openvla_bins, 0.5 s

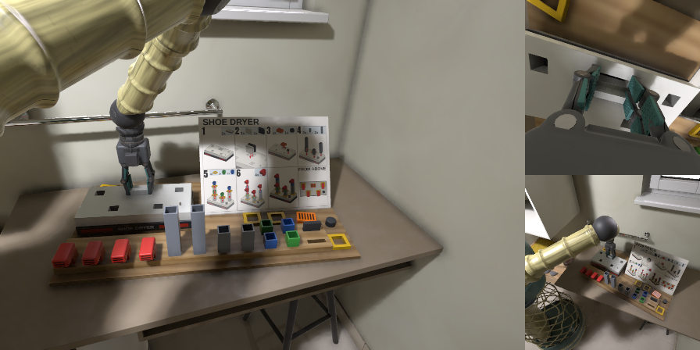R -371 32 966, -6 86 51, 98 -4 18, 49. Camera 633, 6 -86 -51

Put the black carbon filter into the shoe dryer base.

128 129 129 127 128 128 145
